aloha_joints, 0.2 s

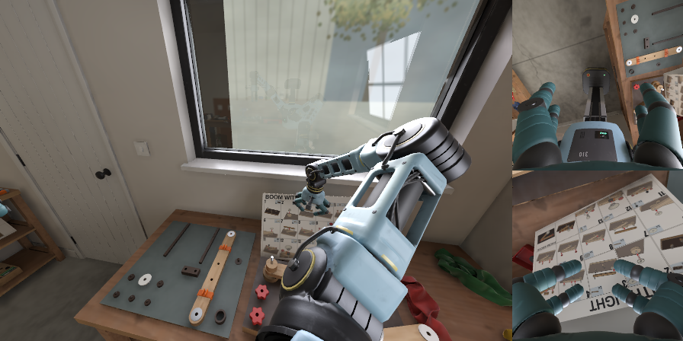R joints 36 135 -82 99 -65 44 143, 155 -704 1050, 5 -23 -97, 100 1 5, 36, tips 18 -26 111, 19 26 111, -19 26 111, -19 -26 111. L joints 139 -9 -110 35 -39 115 -43, 447 -21 1402, 0 0 -100, 0 -100 0, 112, tips 19 66 131, 19 -66 131, -19 -66 131, -19 66 131. Torso joints 793. Base. Camera 94 -86 1524, 41 -80 -44, -89 -46 0
[2.427, -0.164, -1.913, 0.606, -0.687, 2.005, -0.750, 1.00, 0.019, 0.066, 0.131, 0.019, -0.066, 0.131, -0.019, -0.066, 0.131, -0.019, 0.066, 0.131, 0.631, 2.352, -1.423, 1.727, -1.127, 0.775, 2.489, 0.32, 0.018, -0.026, 0.111, 0.019, 0.026, 0.111, -0.019, 0.026, 0.111, -0.019, -0.026, 0.111, 0.793, 0.000, 0.000, 0.000]

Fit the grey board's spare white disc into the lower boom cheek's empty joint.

[2.428, -0.161, -1.913, 0.611, -0.686, 2.004, -0.748, 1.00, 0.019, 0.066, 0.131, 0.019, -0.066, 0.131, -0.019, -0.066, 0.131, -0.019, 0.066, 0.131, 0.631, 2.354, -1.424, 1.729, -1.127, 0.774, 2.490, 0.33, 0.018, -0.026, 0.111, 0.019, 0.027, 0.111, -0.019, 0.027, 0.111, -0.019, -0.027, 0.111, 0.793, 0.054, 0.020, 0.031]
